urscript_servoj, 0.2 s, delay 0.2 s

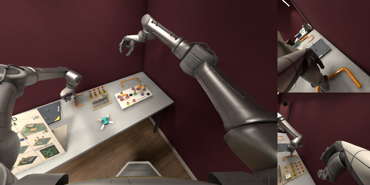R joints 87 22 -51 48 113 -57 -27, 802 96 1159, -9 44 -90, 43 83 36, 29, tips 15 28 135, 25 73 136, 7 73 135, -11 44 71. L joints 75 58 -109 52 -94 79 -51, 627 556 843, 0 0 -100, 44 -90 0, 12, tips 16 -31 122, 18 -71 124, 6 -47 80, -11 -44 72. Torso joints 758. Base. Camera 137 2 1456, 68 -1 -74, -1 -100 0
servoj([1.5158, 0.3854, -0.8920, 0.8364, 1.9745, -1.0005, -0.4769]) # right
rq_move(183) # right
set_thumb([0.015, 0.028, 0.135]) # right
set_index([0.025, 0.073, 0.136]) # right
set_middle([0.007, 0.073, 0.135]) # right
set_ring([-0.011, 0.044, 0.071]) # right
servoj([1.3023, 1.0176, -1.8979, 0.9134, -1.6474, 1.3797, -0.8823]) # left
rq_move(225) # left
set_thumb([0.016, -0.031, 0.122]) # left
set_index([0.018, -0.071, 0.124]) # left
set_middle([0.006, -0.047, 0.080]) # left
set_ring([-0.011, -0.044, 0.072]) # left
set_torso([0.758])
set_base([0.000, 0.000, 0.0000])

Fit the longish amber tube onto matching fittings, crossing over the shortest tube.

set_thumb([0.015, 0.028, 0.134]) # right
set_ring([-0.011, 0.044, 0.072]) # right
servoj([1.2637, 0.9744, -1.8934, 0.8705, -1.6477, 1.3556, -0.8728]) # left
rq_move(226) # left
set_ring([-0.011, -0.043, 0.072]) # left
set_base([0.000, 0.000, -0.0001])
